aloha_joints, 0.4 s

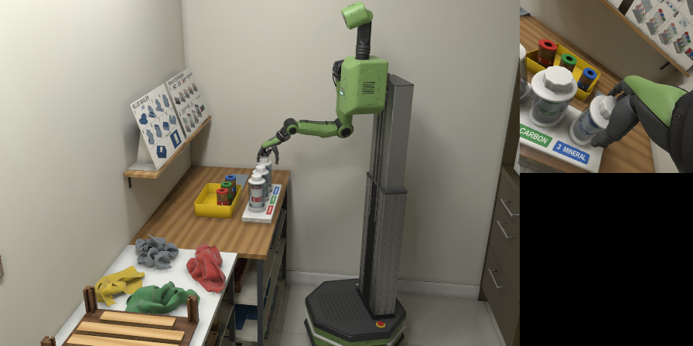R joints -12 19 114 -64 29, 431 -272 200, 6 -2 -100, 94 -33 7, 56, tips 15 -1 124, 19 96 125, 6 43 74, -10 40 66. Torso joints 939. Base. Camera 830 2263 1141, -13 -92 -37, -99 14 -1
[-0.206, 0.325, 1.986, -1.123, 0.510, 0.58, 0.015, -0.001, 0.124, 0.019, 0.096, 0.125, 0.006, 0.043, 0.074, -0.010, 0.040, 0.066, 0.939, 0.000, 0.000, 0.000]

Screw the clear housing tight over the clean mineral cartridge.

[-0.313, 0.407, 2.015, -1.050, 0.676, 0.58, 0.015, -0.001, 0.124, 0.016, 0.095, 0.125, 0.006, 0.043, 0.075, -0.010, 0.041, 0.066, 0.939, 0.000, 0.000, 0.000]
